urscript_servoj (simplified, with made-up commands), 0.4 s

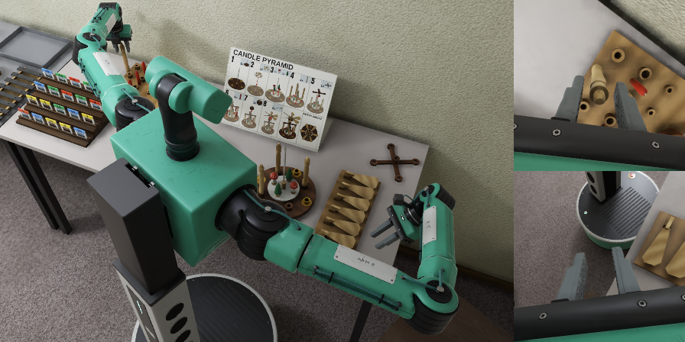R joints 75 72 -89 101 -59 99 -119, 412 -380 189, -59 36 -72, 53 85 0, 30. L joints 80 79 -104 35 109 -63 0, 430 943 142, 14 15 -98, 72 -70 0, 36. Torso joints 679. Base. Camera -390 -718 1473, 44 46 -77, 72 -70 -1
right: servoj([1.3106, 1.2500, -1.5599, 1.7693, -1.0315, 1.7301, -2.0699])
right: rq_move(186)
left: servoj([1.3953, 1.3807, -1.8170, 0.6148, 1.9022, -1.0974, -0.0083])
left: rq_move(172)
set_torso([0.679])
set_base([0.000, 0.000, 0.0000])

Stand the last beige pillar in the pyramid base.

left: servoj([1.3913, 1.3759, -1.8162, 0.6059, 1.9071, -1.0988, -0.0131])
left: rq_move(255)
set_base([0.000, 0.000, 0.0003])
